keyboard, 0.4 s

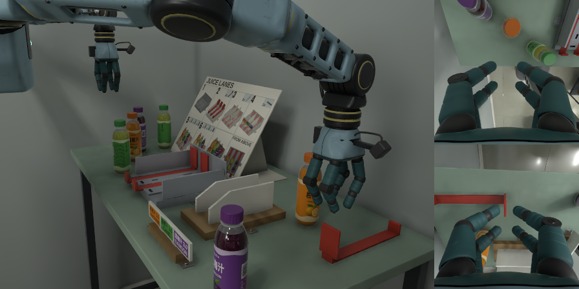R 210 272 618, 0 100 0, -84 0 -54, 18, tips 19 -17 131, 19 17 131, -19 17 131, -19 -17 131. L -338 149 1178, 0 100 0, 50 0 -86, 30, tips 19 23 131, 19 -23 131, -19 -23 131, -19 23 131. Base. Camera 397, 0 27 96, 100 -1 0

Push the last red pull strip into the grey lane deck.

R> d2 f47 w1
